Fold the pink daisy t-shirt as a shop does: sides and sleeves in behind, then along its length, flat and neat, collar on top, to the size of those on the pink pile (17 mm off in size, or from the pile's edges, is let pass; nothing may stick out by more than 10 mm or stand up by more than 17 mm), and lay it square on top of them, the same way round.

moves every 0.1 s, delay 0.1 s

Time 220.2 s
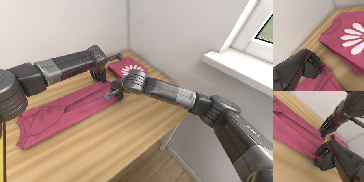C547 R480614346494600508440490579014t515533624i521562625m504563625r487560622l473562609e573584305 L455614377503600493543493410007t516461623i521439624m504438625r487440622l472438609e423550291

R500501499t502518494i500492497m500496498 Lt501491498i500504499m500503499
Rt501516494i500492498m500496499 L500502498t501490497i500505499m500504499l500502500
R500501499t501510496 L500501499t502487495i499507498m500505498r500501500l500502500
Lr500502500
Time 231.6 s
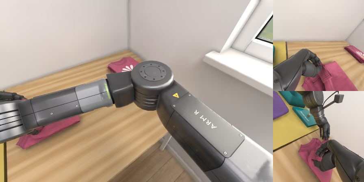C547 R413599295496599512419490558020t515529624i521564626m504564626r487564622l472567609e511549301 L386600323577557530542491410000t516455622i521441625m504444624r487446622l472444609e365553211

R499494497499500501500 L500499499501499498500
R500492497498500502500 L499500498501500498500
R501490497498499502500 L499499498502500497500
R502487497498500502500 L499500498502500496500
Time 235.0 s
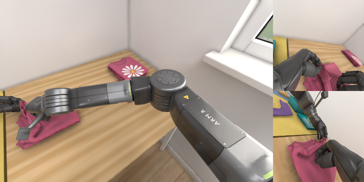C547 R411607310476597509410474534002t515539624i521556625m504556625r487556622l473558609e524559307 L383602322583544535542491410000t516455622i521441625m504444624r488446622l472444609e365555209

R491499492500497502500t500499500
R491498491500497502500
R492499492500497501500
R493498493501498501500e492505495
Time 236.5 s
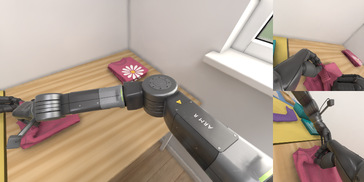C547 R404607304471595508408470527003t515538625i521556625m504556625r487556622l473558609e519562305 L383602322583544535543491410000t516455622i521441625m504444624r487446622l472444609e365555210

R496498492500496502500 L499501498
R495497492500496502500 L499500498500500501500
R495498491500496502500 L498501498
R494497491499495502500 L498500498
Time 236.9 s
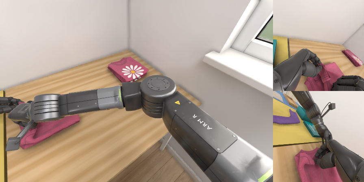C547 R402607302469595506408469522003t515538625i521556625m504556625r487556622l473558609e517562304 L382603321583544535543491410000t516455622i521441625m504444624r488446622l472444609e365556209

R495498491499495502500 L498500498
R495498491499496503500 L499500498499500501500
R496498491499496503500 L499501497
R496497491498496502500 L499500498
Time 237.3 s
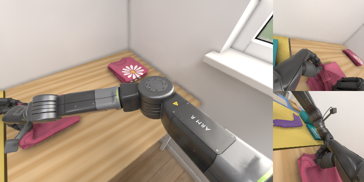C547 R399607299467594503407466517003t515538625i521556625m504556625r487556622l473558609e516562303 L381604320582545534543491410000t516455622i521441625m504444624r488446622l472444609e365556209

R496497492498496501500 L499500498
R496497492498496502500 L499500499500500501500
R498498494499496502500 L499500498
R499498495499497501500
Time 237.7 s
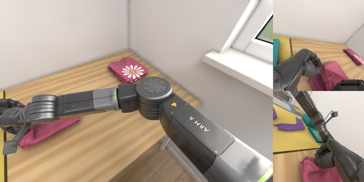C547 R397606295464593499407465513003t515538625i521556625m504556625r487556622l473558609e515562302 L380604320582546534543491410000t516455622i521441625m504444624r488446622l472444609e365556209

hold
hold
hold
hold
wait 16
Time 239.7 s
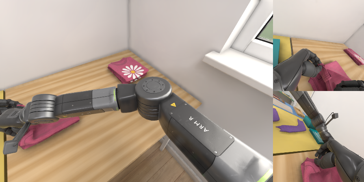C547 R396606294464593497407464511003t515538625i521556625m504556625r487556622l473558609e514562302 L380605320582546534543491410000t516455622i521441625m504444624r488446622l472444609e365556209

hold
R502495499500500501500t500498500i500503500m500503500r500503500l500503500
R502492499501500501500t500497500
R503488500502499501500t500495500i500505500m500505500r500505500l500505500
R503488500502499502500t500497500i500502500m500502500r500502500l500502500
R504488501502499502500t500494500i500506500m500506500r500506500l500506500
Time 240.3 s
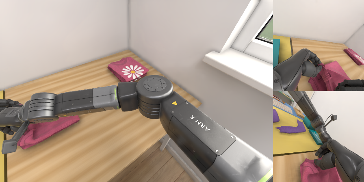C547 R397603295463593498408463510011t515534625i521560625m504560625r487560622l473562609e515561303 L380605320582546534543491410000t516455622i521441625m504444624r487446622l472444609e365556209

R505490501502499502500t500498500i500502500m500502500r500503500l500502500
R509492503502499502500t500494500i500507500m500507500r500507500l500507500
R513494505502498502500t500498500i500502500m500502500r500502500l500502500
R517495507502498502500t500493500i500507500m500507500r500507500l500507500
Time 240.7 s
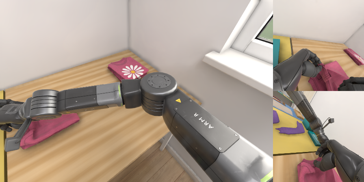C547 R399600296460592500409460508021t515529625i521565625m504566625r487566622l472568610e518560304 L380605320582546534543491410000t516455622i521441625m504444624r488446622l472444609e365556209

R519496508502499502500t500498500i500502500m500502500r500502500l500502500
R518498508502499502500t500493500i500506500m500506500r500506500l500506500
R516501507
R513505506
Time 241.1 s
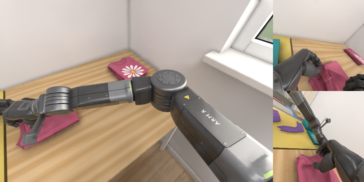C547 R405599299458591502410457505032t515523625i521571625m504571625r487571622l472573610e524560308 L380605320582546534543491410000t516455622i521441625m504444624r488446622l472444609e365556209

R511509505
R508510503
R505509501
R502508500
